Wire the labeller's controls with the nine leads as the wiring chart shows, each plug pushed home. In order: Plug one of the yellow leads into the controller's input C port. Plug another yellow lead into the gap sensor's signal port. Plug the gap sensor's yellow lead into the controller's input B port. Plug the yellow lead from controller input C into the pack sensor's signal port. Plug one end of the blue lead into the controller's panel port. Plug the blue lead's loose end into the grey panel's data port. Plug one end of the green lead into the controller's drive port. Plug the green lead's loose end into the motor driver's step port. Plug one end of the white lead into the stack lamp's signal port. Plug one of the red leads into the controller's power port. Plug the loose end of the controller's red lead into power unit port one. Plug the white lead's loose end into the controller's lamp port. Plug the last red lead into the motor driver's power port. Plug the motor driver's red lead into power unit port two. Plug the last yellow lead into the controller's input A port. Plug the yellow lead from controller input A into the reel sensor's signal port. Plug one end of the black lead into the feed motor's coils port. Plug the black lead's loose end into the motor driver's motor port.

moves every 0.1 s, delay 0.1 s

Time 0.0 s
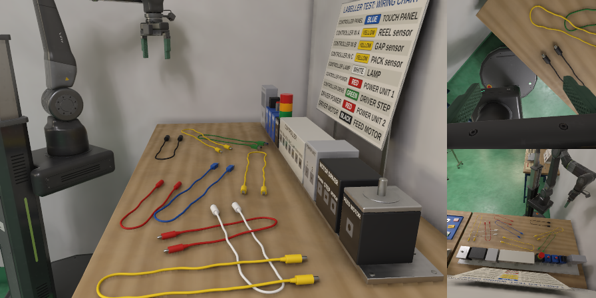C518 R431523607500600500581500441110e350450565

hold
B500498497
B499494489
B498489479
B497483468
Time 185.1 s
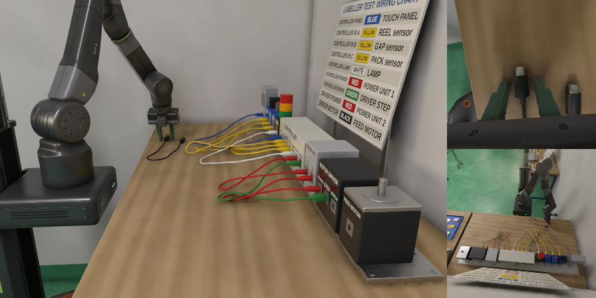C518 R441598583501594534600500497034e406460534

R500499499500499500466
hold
hold
hold
hold
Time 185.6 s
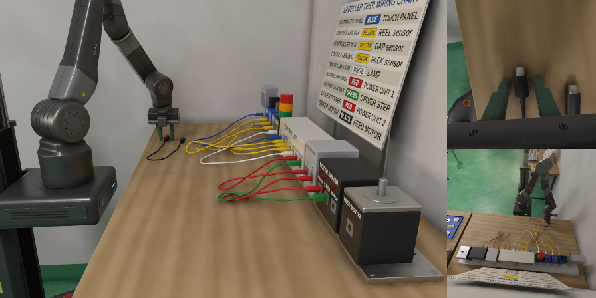C518 R441598583501594534600500498034e406460534

hold
hold
hold
R500495499
R500490497
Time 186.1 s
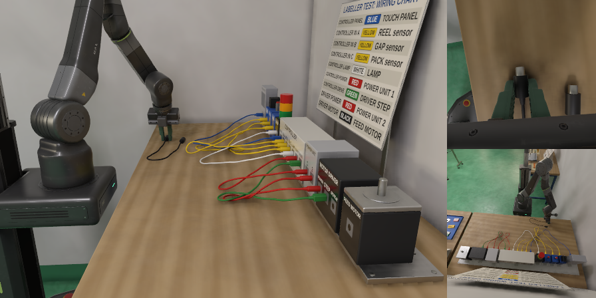C518 R441597583501594534600500498017e406460534

R501484492501502500500
R503478484500503500500
R506472472500505500500
R508470461500508500500
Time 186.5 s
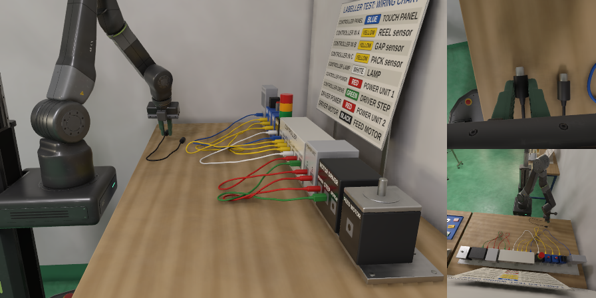C518 R442590578502594534600500495017e403457528

R510470451500510500500
R512471445500511500500
R513473441499511500500
R513476439499512500500
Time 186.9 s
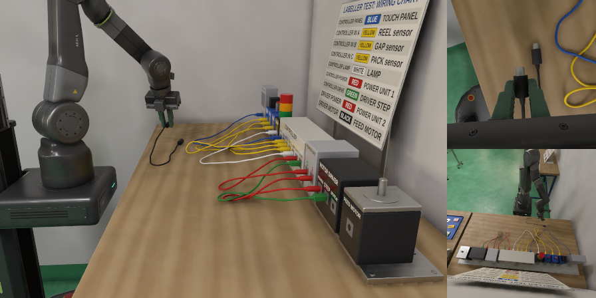C518 R447577557507594535598501480017e394451508

R513482439499512500500
R513488438499512500500
R515493436499512500500
R515497435499511500500
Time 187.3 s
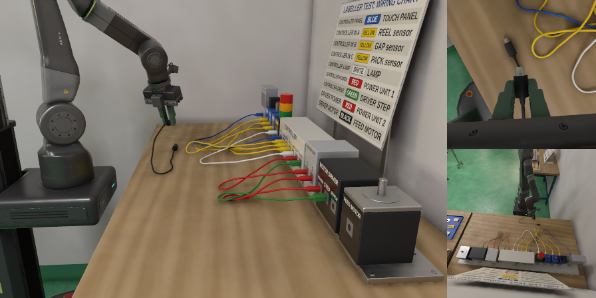C518 R453570531512594533593501463017e383450495

R515500434499511500500
R515501434499512500500
R515501434498512500500
R514501435498512500500
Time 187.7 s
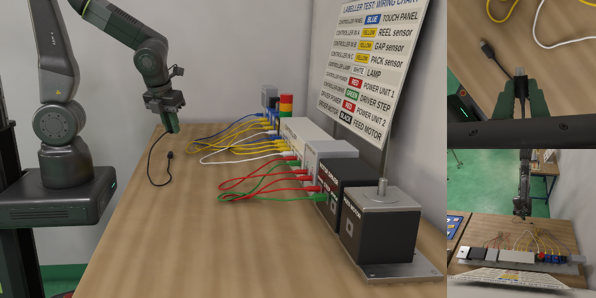C518 R460570504518594531586501448017e382450495

R514501435499512500500
R515501434499512500500
R515501433499512500500
R515501434499511500500
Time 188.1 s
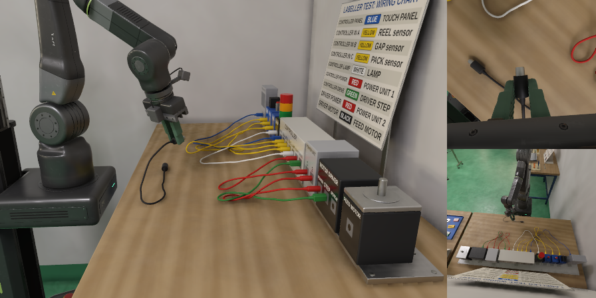C518 R466570476523594527576501434017e391450493

R515501434499511500500
R515501434499512500500
R514501434499512500500
R514500434499512500500
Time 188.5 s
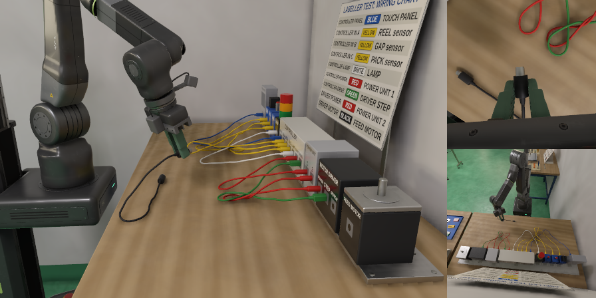C518 R473570449527594522564500423017e403453484

R514500434499512500500
R515501434499512500500
R515501435500512500500
R517500438500512500500
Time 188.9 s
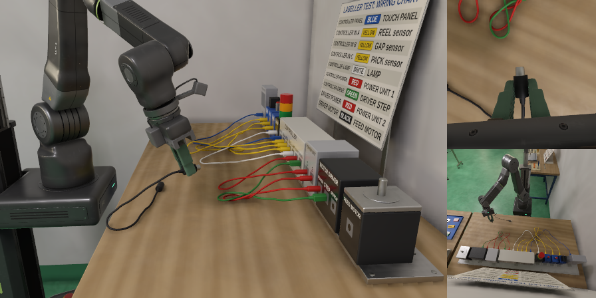C518 R479570421530594517549500413017e413457470

R523500445499511500500
R532500454499511500500
R544500466499512500500
R554500475499512500500
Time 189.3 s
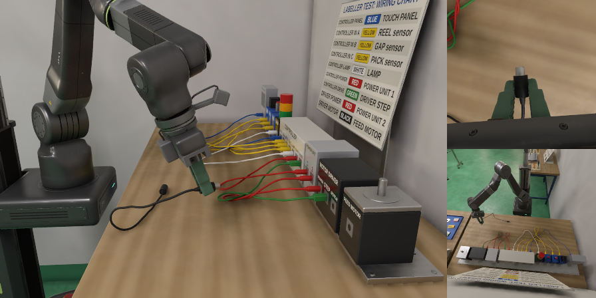C518 R491570399532594512534501406017e423465457

R561500483499512499500
R563502486500511499500
R562506488500511499500
R559512489499510499500
